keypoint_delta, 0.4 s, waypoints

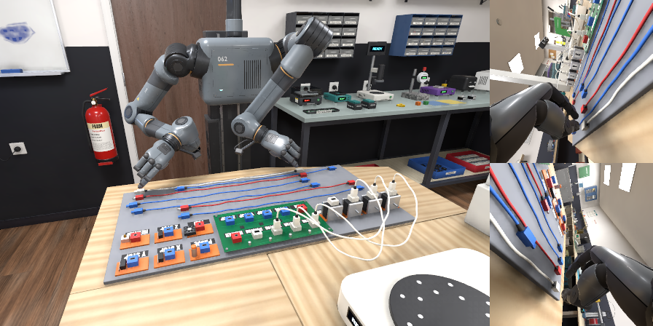R -315 395 752, -67 71 -23, 3 -28 -96, 10, tips 17 28 123, 25 65 125, 6 44 75, -13 40 67. L 169 395 889, 69 70 17, -48 28 83, 0, tips 17 -38 124, 24 -56 125, 6 -44 75, -13 -40 67. Base. Camera 444, 0 41 91, 100 1 0

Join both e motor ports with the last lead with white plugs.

R501500500500499497499502506t500500500i500500499m500500500r500500500 L498524501498502503502500495t500502500i500498500m500500500r500500500 B500500500
